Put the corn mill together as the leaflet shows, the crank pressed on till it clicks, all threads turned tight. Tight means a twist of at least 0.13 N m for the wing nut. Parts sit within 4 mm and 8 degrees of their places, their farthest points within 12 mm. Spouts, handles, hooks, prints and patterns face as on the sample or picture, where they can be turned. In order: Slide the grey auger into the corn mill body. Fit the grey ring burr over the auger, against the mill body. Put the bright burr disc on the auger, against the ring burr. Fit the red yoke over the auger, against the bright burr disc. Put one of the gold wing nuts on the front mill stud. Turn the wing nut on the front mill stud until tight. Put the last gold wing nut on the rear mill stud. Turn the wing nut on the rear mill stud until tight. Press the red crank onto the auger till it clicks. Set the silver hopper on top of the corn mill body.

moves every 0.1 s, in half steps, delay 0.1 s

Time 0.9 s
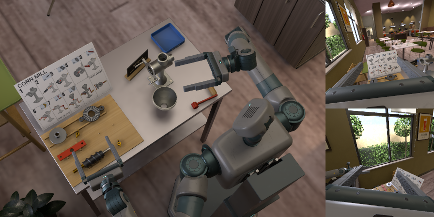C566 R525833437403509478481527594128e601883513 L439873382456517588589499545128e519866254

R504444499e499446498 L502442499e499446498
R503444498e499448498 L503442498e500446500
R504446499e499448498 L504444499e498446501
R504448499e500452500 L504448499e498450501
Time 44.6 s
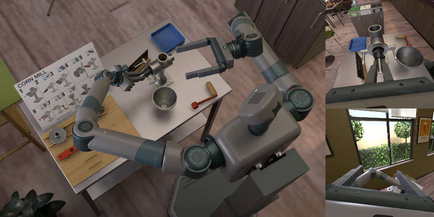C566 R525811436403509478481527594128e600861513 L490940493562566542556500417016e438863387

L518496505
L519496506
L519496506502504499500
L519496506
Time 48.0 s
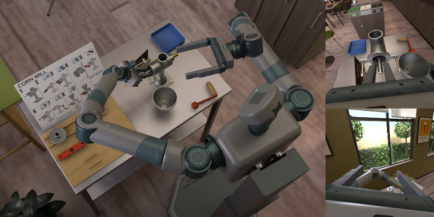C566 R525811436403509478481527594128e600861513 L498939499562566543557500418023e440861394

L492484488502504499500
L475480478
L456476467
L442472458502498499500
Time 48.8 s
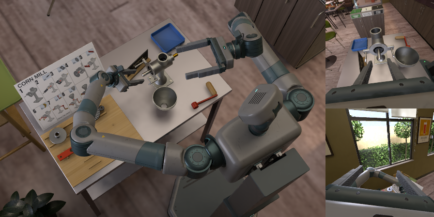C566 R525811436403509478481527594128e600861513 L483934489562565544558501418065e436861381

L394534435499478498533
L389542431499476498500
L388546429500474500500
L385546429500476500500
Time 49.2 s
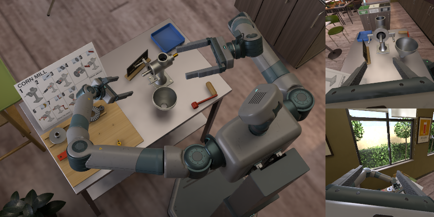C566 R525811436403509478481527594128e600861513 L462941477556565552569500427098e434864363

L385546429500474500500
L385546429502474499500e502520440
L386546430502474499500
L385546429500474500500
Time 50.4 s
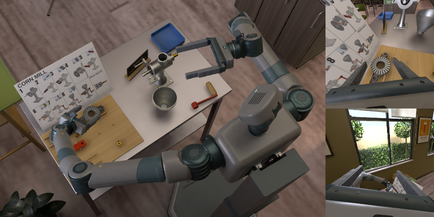C566 R525811437403509478481527594128e601861513 L423966457538563568588499452098e436877349

hold
hold
L503498501
hold
hold
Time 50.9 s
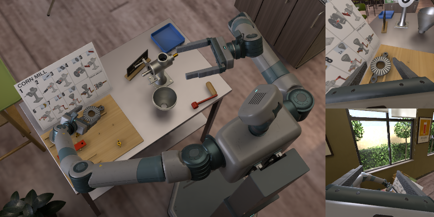C566 R525811436403509478481527594128e601861513 L424968457537563568588500452098e436878350

hold
hold
L506504501498500501500
L507510503497500502500
L509520506
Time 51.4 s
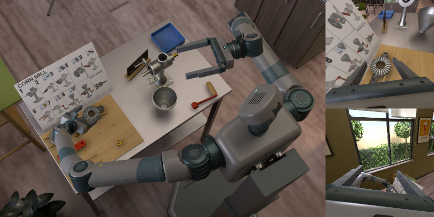C566 R525811436403509478481527594128e601861513 L424969458537564567588499452098e436878351

L508524509
L508522509e503512522
L507516507e502508520
hold
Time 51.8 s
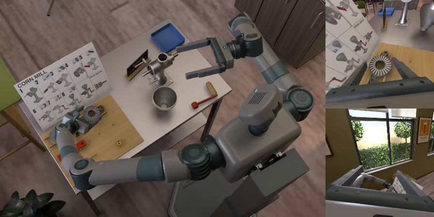C566 R525811437403509478481527594128e601861513 L425973459537565567588500452098e436880354

hold
hold
L503498498498500501460
L502498499498500501460
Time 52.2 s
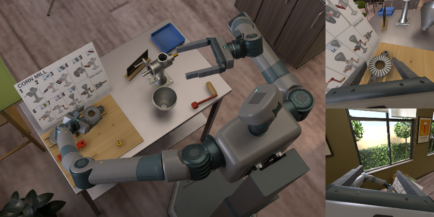C566 R525811436403509478481527594128e601861513 L425973459537565567588500452097e436880354

L503498501500500500460
L503498501500500500490
L503496501500500500490
L502494499500500500490
L502488499
L503472498
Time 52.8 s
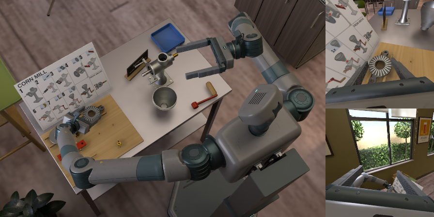C566 R525811436403509478481527594128e601861513 L425973459537565567588499452087e436880354

L504454499
L504438499
L504430499
L502438499
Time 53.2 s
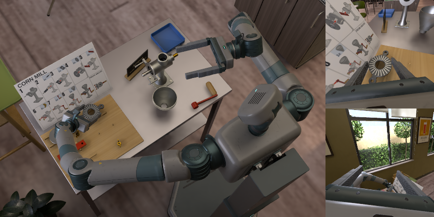C566 R525811436403509478481527594128e601861513 L425965459537565567588500452087e435875351

L502454499
L502472499
hold
L504490499
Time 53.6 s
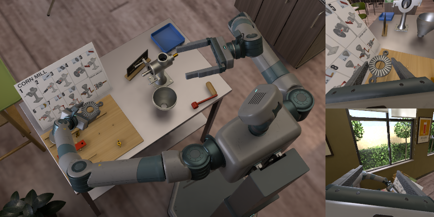C566 R525811436403509478481527594128e601861513 L425960459537565566588500452087e435872349

hold
hold
hold
hold
L507494500501496497500
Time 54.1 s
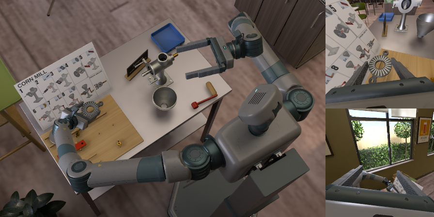C566 R525811436403509478481527594128e601861513 L425959459537565567588499452087e435872349

L512492504500492493500
L523488508499488484500
L531484513496482476500
L539480517493478468500
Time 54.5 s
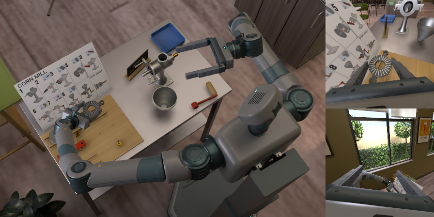C566 R525811436403509478481527594128e601861513 L428959461537563568590492458087e435872349

L545478520492474464500
L546476521494472463500
L548476520493472461500
L545476520493472461500e499496503
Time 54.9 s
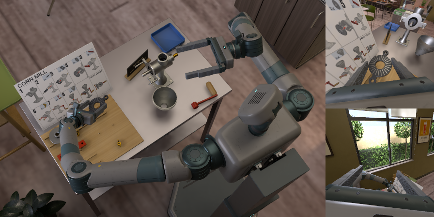C566 R525811437403509478481527594128e601861513 L435956465539558572592471473087e435872348

L545478520493472461500e499496506
L545478520493472461500
L546476521493472461500
L545478520493472461500
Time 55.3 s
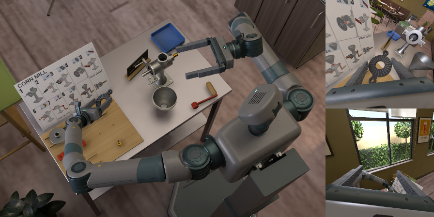C566 R525811436403509478481527594128e601861513 L441953468540553575587452488087e435871348

L545476520493472461500
L545478520494472463500
L545476520494472463500
L545478520493472461500
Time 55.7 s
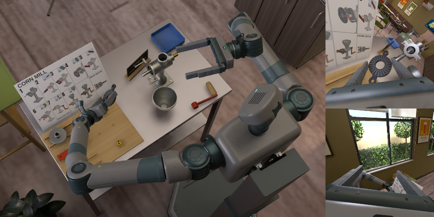C566 R525811436403509478481527594128e601861513 L449949472537547580573432506087e435871347

L544478521493472461500
L544478521493472461500
L544478521493472461500
L545478520493472461500
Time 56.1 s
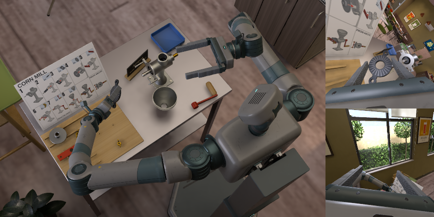C566 R525811436403509478481527594128e601861513 L455947475534543583556419519087e435872347

L545480520493472461500
L545478520494472463500
L544478521494472463500
L542478519493472461500
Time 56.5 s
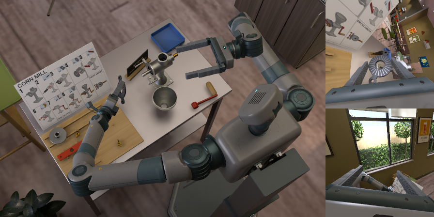C566 R525811436403509478481527594128e601861513 L462944479529540587533411531087e436875346

L542480519493472461500
L542480519494472460500
L545480520494472460500
L544480518494472463500
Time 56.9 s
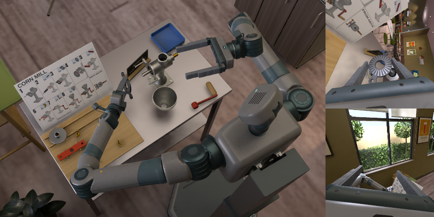C566 R525811436403509478481527594128e600861513 L469941483523539589506408538087e437882345

L544480518494472463500
L544482521494476467500
L547484526495480472500
L548488527497486482500
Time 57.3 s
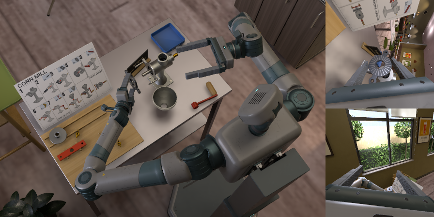C566 R525811436403509478481527594128e600861513 L476939486517538591480411541087e440892346

L548492527499492488500
L539494522
L530494516
hold
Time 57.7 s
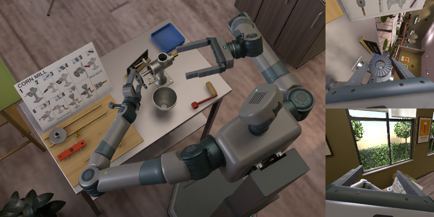C566 R525811437403509478481527594128e600861513 L483938491515538591472413541087e443900351

L509496503
hold
hold
hold
hold
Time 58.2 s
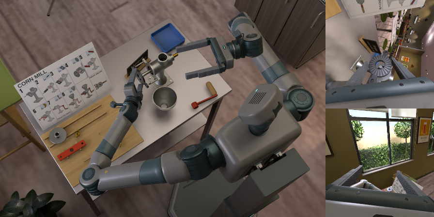C566 R525811436403509478481527594128e600861513 L484938492515538591472413541087e443901352

hold
L504494499
L508494502
L512494504503498501500
L513494505e508520509
L515496507e507518510
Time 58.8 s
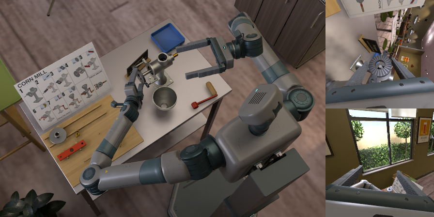C566 R525811436403509478481527594128e600861513 L485938492514538591472413541087e443901353

L515496507e505512514
L515496507e505510514
L516496509e505512514
L516496509e505510514
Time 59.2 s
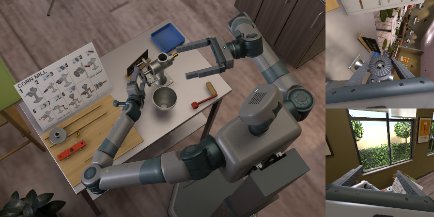C566 R525811436403509478481527594128e600861513 L487938494514538592472413540087e444904355

L515496507e505510514
L515496507e505508514
L515496507e505510514
L516496506e505510514
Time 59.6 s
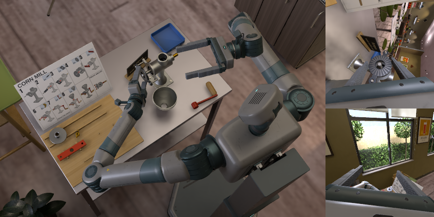C566 R525811436403509478481527594128e600861513 L489938495514538592472413540087e445905356

L516496506e505510514
L515496507e505508514
L515496507e505508514
L515496507e506508515
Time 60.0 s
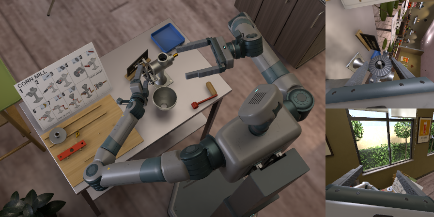C566 R525811436403509478481527594128e600861513 L491938497514538592472413540087e446907358

L516496509e506510515
L516496509e506510515
L516496509e506510515
L515496507e506508515
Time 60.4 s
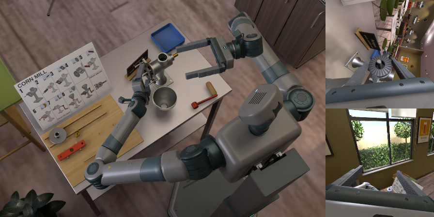C566 R525811436403509478481527594128e600861513 L493938498514538592472413540087e446908360

L515496507e506510513
L515496507e506510513
L516496506e507510514
L516496506e506508515
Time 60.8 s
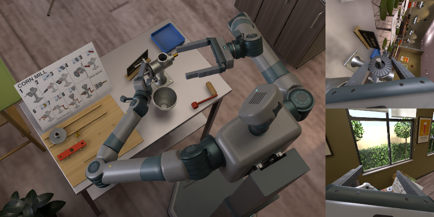C566 R525811436403509478481527594128e600861513 L495938500514538592472413540087e447910362

L513496505e504506512
Le503504508
hold
hold
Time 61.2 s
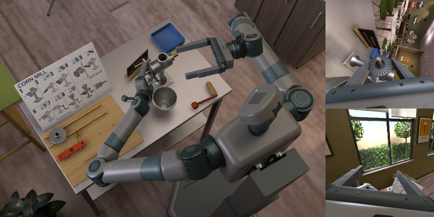C566 R525811436403509478481527594128e600861513 L496938500514538592472413540087e448910363

hold
L506496501500502500517
hold
hold
L502500499
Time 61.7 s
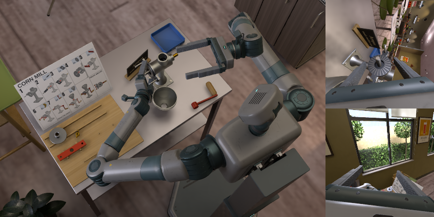C566 R525811437403509478481527594128e600861513 L497937501515538592472413540104e448910364

L501500497
L498498489
L494494480
L483488465
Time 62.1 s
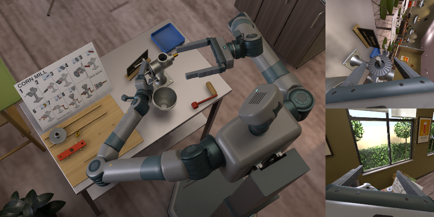C566 R525811436403509478481527594128e600861513 L496938500515538591472413540104e447910363

L474484452500498500500
L467482438499498503500
L458486432499498506500
L449490430498500511500
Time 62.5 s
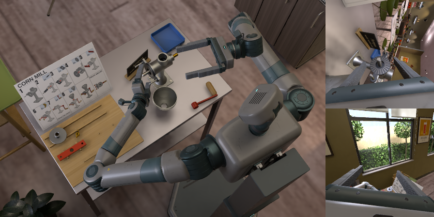C566 R525811436403509478481527594128e600861513 L491936492514538592472413540104e444904352

L437498434496500519460
L427506436494500531460
L415514437490500538460
L411518438489502544500
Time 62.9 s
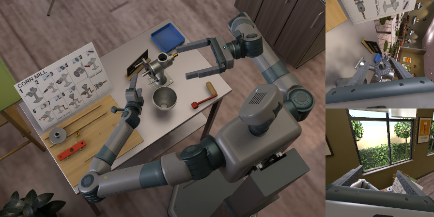C566 R525811436403509478481527594128e600861513 L482935482510541591481411542065e442897343

L406520438487502545500
L406520438486502546500
L404520438486502546500
L405520437483502546500
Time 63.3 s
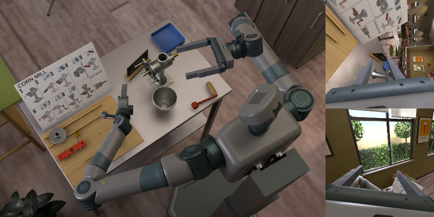C566 R525811436403509478481527594128e600861513 L466939471499548588504412548056e440886334

L402520436483502546500
L404520435482502544500
L402520436482502544500
L402520436481504542500
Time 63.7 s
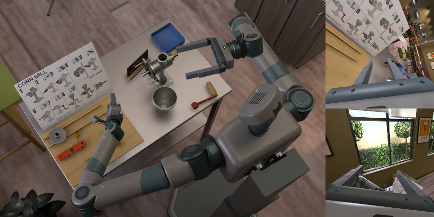C566 R525811436403509478481527594128e601861513 L447943459485555582530423556056e440876325

L402518436479504544500
L403520433478504542500
L401518435478502542500
L400520433475502541500
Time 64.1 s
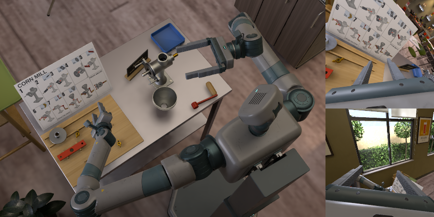C566 R525811436403509478481527594128e601861513 L430947449473559576549440564056e441871320

L400520433475502541500
L400518433474504540500
L402518432472504541500
L401518430471504539500
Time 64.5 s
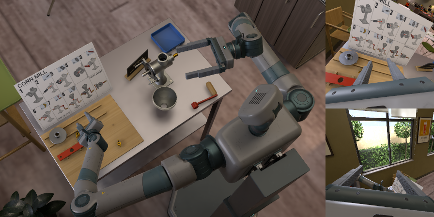C566 R525811436403509478481527594128e601861513 L413951438460561568562463569056e442868317

L400520433470502538500
L403524441472502534500
L413530455476502529500
L427538475482500520500
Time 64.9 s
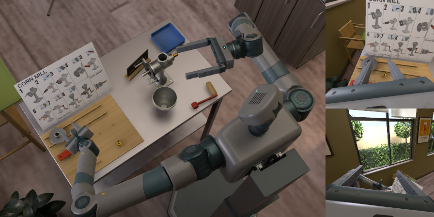C566 R525811436403509478481527594128e601861513 L396955427448562559569489572056e442868316

L442540494487500514500
L463536506
L480528509
L492514506
